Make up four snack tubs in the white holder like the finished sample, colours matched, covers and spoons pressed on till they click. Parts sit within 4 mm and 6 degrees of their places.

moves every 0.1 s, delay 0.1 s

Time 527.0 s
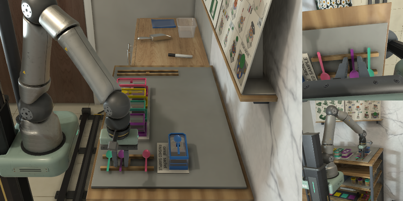C532 R477695461500600504400500501022e421579501

hold
hold
hold
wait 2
R500483500
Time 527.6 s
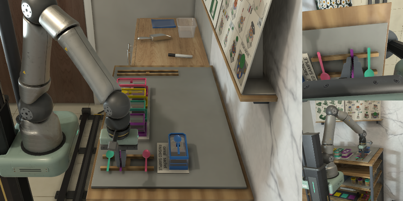C532 R477695461500600504400500501005e421579501

R500465501500499500500
R500456506500494500500
R502457512500488500500
R504471522500479499500
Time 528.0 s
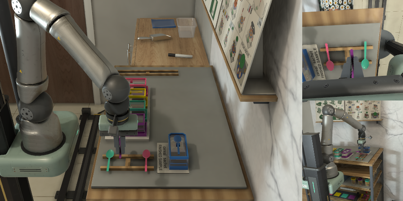C532 R477680463500600504400500494005e413577504

R506488531500469499500
R507497536499465499500
R507499536499465499500
R506500535499465499500
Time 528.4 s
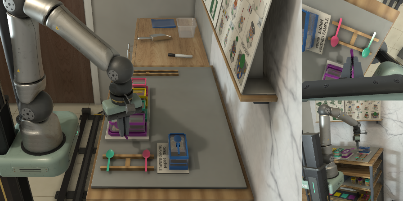C532 R479674476500600502413501450005e405576508

R507501535500465500500
R506501536500465500500
R507501536499465500500
R506500536499465499500
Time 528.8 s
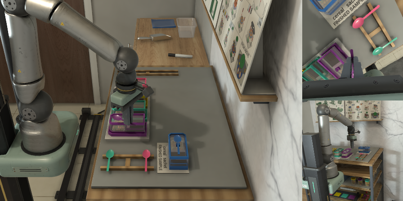C532 R482674492499600501451501413005e403576510

R506502534500467499500
R505508528500473500500
R504514520500481500500
R502511510500490500500
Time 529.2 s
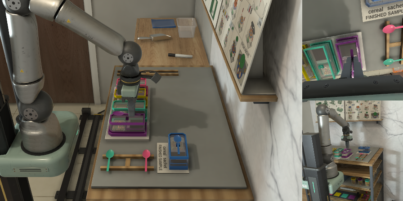C532 R484677505500600500495500400005e404576511

hold
hold
hold
hold
R500504500
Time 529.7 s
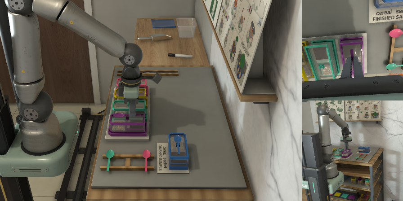C532 R484679507500600500500500400005e405576511

R500508500500500501500
R500509500
R500508500
R499508500
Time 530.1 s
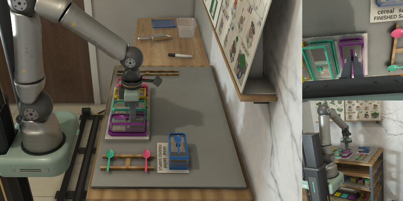C532 R484682507499600500500500400005e407576511

R499510500
hold
hold
R499502500
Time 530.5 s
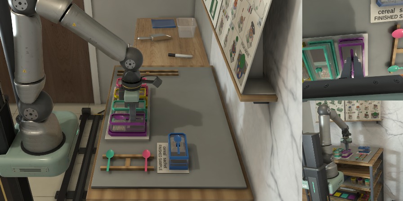C532 R484682507499600500500500400005e408576511

R499496500
R499495500
hold
hold
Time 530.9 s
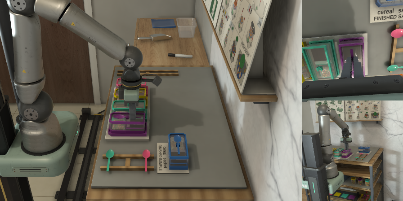C532 R484681507500600500500500400005e407576511

hold
R499502500
R499504500500501501513
hold
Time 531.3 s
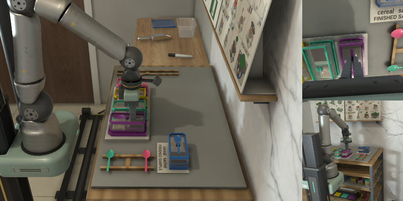C532 R484682507500600500500500400006e407576511

R500501500500500500500
hold
hold
hold
R501487495500505500500
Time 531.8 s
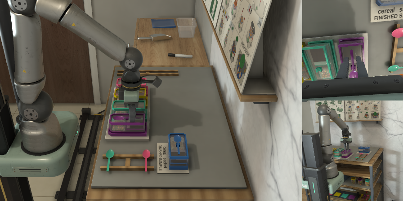C532 R484682507499600500499500400018e408576511

R503476489501511500500
R506479479502520500500
R509490470502528501504
R509497465503532501500
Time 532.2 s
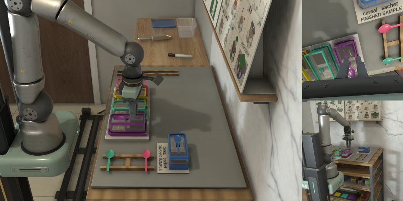C532 R486675500499600502477502403018e406576511

R509500465503533501500
R509500465502533501500
R509500466502533502500
R509500466503532502500
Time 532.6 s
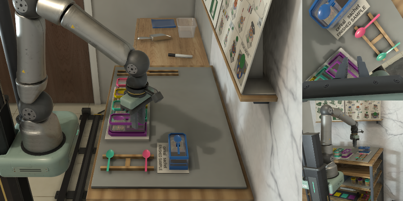C532 R490674485499600507432504426022e412576508

R510501465503532502500
R509500465503532503500
R509502466502532503500
R509510468502531503500
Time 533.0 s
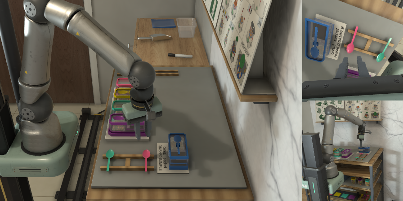C532 R495674470499599512405503468022e421578503

R508520473502527503500
R505527482501516502500e520509486
R501527494500505501500
R499517499500501500500
